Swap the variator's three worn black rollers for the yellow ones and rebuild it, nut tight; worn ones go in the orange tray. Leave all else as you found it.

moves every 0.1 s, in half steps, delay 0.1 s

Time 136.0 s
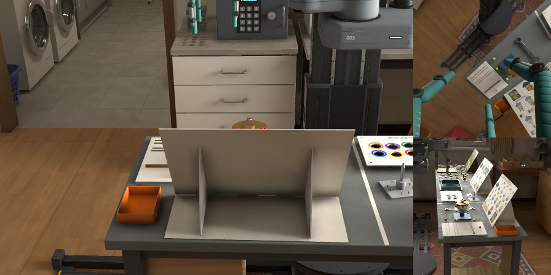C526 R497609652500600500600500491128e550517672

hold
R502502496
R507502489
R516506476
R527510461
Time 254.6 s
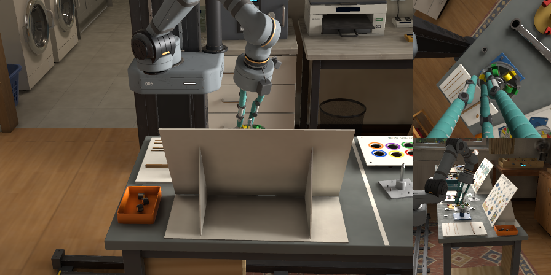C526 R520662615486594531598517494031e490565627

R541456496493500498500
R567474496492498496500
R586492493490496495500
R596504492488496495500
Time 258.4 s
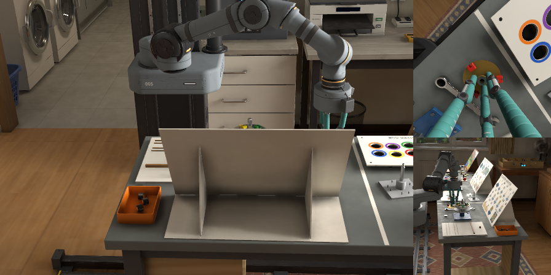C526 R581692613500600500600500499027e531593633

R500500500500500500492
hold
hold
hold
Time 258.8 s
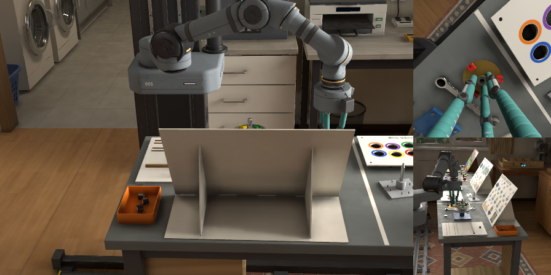C526 R581692613500600500600500499026e531593633

R500496500
R498492501
R496482501
R493474498
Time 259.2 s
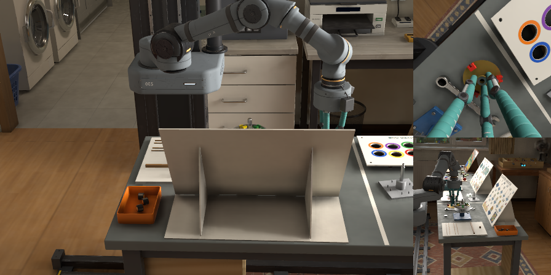C526 R580690613500600500600500499026e530592634

R485468497
R477464498
R468460496
R459460495
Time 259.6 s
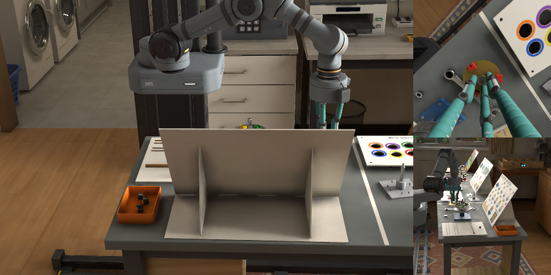C526 R576682612501600500600499499026e525585634

R454458495
R452458496
R452458496
R452460496
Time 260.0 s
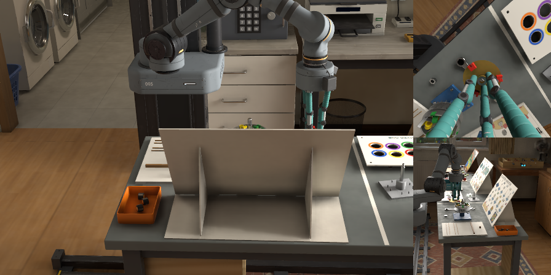C526 R565673611501600499600499499026e514576634

R452458496
R454456495
R458454496
R465452496
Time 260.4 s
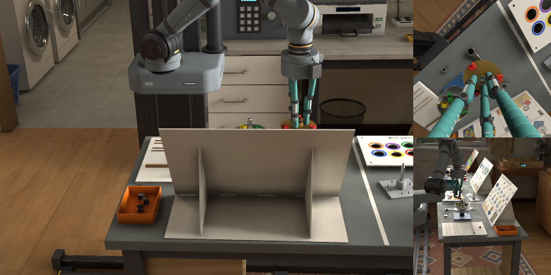C526 R555663610501600500600499499026e505569635

R469456497
R469462497
R462474495
R452482496
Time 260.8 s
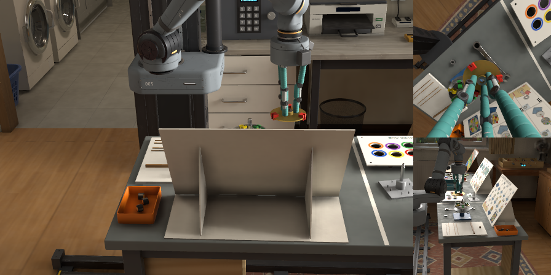C526 R548655609500600500600500499026e497564637

R442490494
R440496493
R438500492501498502500
R440500493
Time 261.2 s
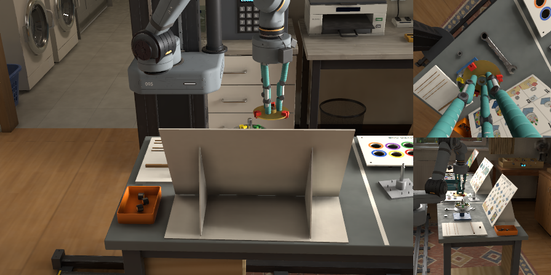C526 R537654608501600500600499499026e489561637

R445498494
R455500496
R466508497
R477512498
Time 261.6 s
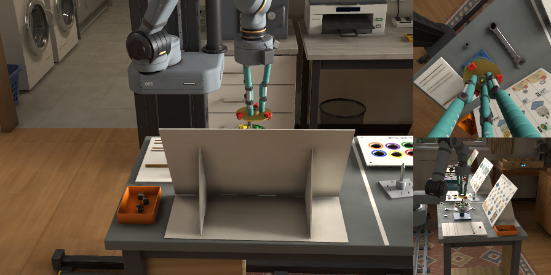C526 R525655607500600500600500500026e479558638

R489512499
R497508500
R500506500
hold
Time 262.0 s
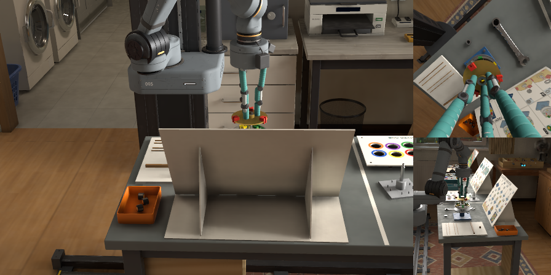C526 R523657607500600500600500500026e479558638

hold
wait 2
R500502500500498500500
R498504501500496500500
R500506503
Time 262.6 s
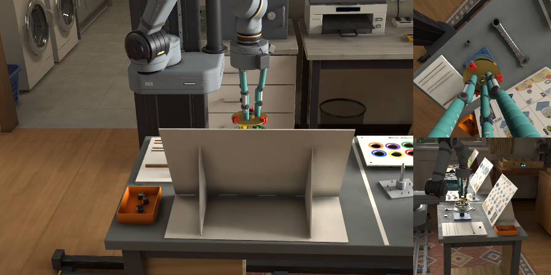C526 R523657607500600500600500501026e479558638

R501508502
R500510500
R500510500
R500508500
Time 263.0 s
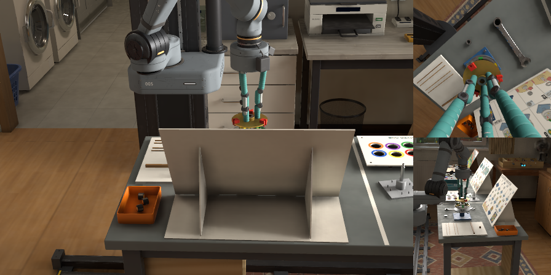C526 R523659607500600500600500502026e479559637

R500508500
hold
hold
hold
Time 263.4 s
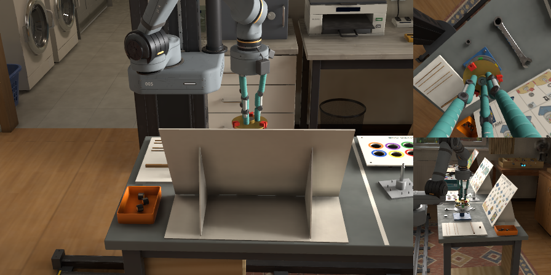C526 R523660607500600500600500502026e480559637

hold
hold
R499500498500496500500
R499502498500494500500
R499504498
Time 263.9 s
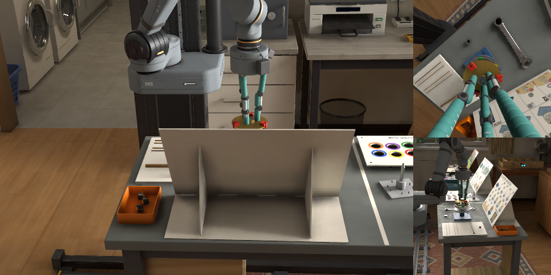C526 R523661607500600500600500504026e480559637

R500504500
R500502500500496500500
R500502500500492500500
hold
